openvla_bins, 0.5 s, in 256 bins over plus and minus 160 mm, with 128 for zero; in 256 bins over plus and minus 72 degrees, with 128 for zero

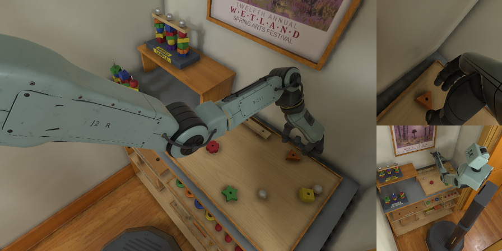R 377 65 715, -1 64 77, 80 46 -38, 53, tips 19 20 148, 31 92 150, 8 92 150, -13 48 79. Base. Camera 678, 0 -64 -76

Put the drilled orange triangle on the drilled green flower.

137 140 135 128 130 130 117 128 128 128 128 128 128 128 128 128 128 128 128 128 128 128
